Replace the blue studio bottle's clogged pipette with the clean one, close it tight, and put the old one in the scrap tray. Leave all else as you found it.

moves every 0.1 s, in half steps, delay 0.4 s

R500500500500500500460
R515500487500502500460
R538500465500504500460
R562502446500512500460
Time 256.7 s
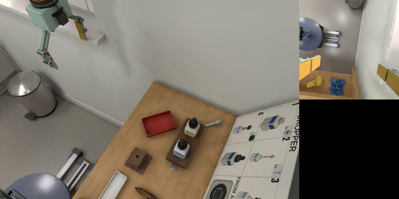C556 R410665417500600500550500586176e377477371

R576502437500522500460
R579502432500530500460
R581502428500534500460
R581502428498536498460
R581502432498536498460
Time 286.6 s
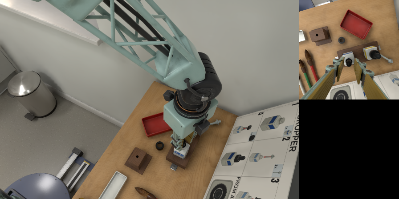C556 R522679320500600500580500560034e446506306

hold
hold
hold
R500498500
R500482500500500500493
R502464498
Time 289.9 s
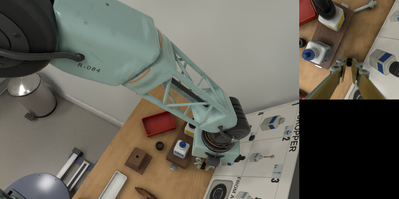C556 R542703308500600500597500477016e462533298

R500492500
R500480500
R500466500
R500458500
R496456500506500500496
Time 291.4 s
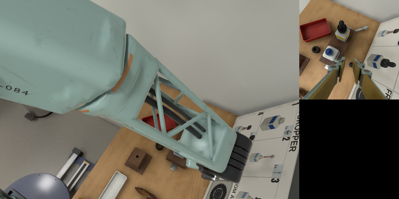C556 R537686309508594534598500479026e455517282

R476482506544498493500
R476484504546498493500
R476482504546498493500
R474484504544496493500
R472484506544496493500
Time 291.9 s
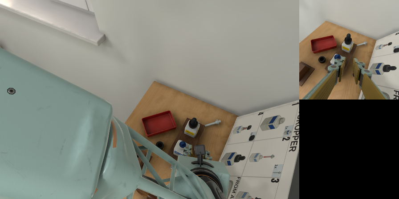C556 R531680310513576564598500480026e454517265

R474490504542498493500
R474500502536498493500
R478506502526498496500
hold
hold
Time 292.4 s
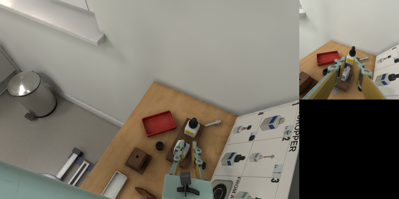C556 R524675312516548586598500482026e458528251

hold
hold
R501514514
R504526526
R506528528
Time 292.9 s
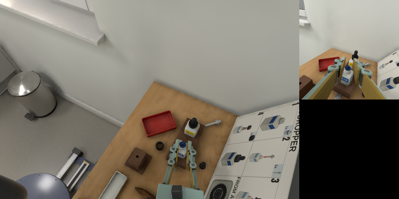C556 R521676312517535592598500482026e461538245

R503520518
R501510510
R500504504
hold
R500498500500500500474
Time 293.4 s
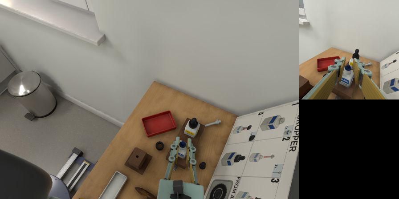C556 R522680316516534593598500483026e463542248

R500500500
hold
hold
hold
hold
